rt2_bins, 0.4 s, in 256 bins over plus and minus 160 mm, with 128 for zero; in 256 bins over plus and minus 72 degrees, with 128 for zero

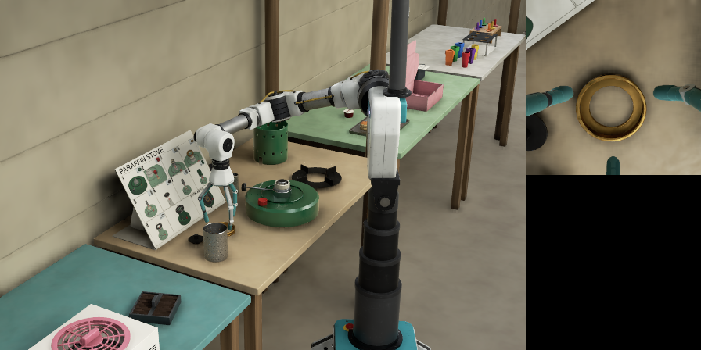R 548 -37 44, -1 0 -100, -100 0 1, 99, tips 0 -56 199, 48 28 200, -49 28 199. Base. Camera 224 2325 1288, 7 -91 -41, -100 -7 -1

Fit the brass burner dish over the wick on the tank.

0 129 130 104 128 128 128 126 128 133 128 124 126 128 132 126 128 128 128 128
